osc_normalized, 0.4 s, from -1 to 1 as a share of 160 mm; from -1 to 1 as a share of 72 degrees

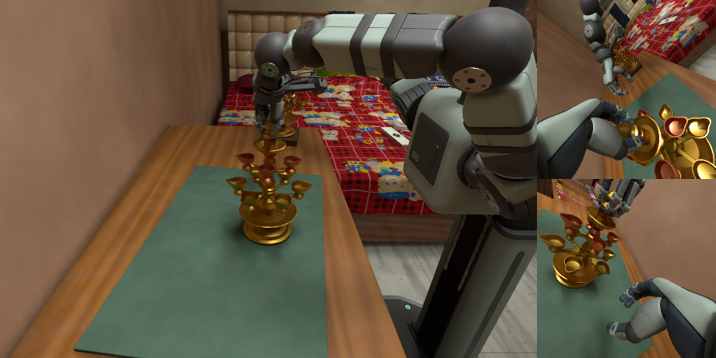R 481 -178 208, -9 12 -99, 84 55 -1, 35, tips 13 16 104, 20 63 105, 5 63 105, -8 34 55. L 489 19 274, 0 0 -100, -14 99 0, 17, tips 17 -24 104, 20 -54 105, 4 -54 105, -9 -37 47. Base. Camera 508 693 547, -2 -87 -50, -100 1 2

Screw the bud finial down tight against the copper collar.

[0.000, 0.000, 0.000, 0.000, 0.000, 0.000, 0.13, 0.000, 0.000, 0.000, 0.000, 0.000, 0.000, 0.000, 0.000, 0.000, 0.000, 0.000, 0.000, -0.001, 0.000, -0.001, -0.002, -0.005, -0.006, 0.93, -0.009, 0.000, 0.000, 0.000, 0.000, 0.000, 0.004, 0.009, -0.005, 0.000, 0.000, 0.000, 0.000, 0.000, 0.000]
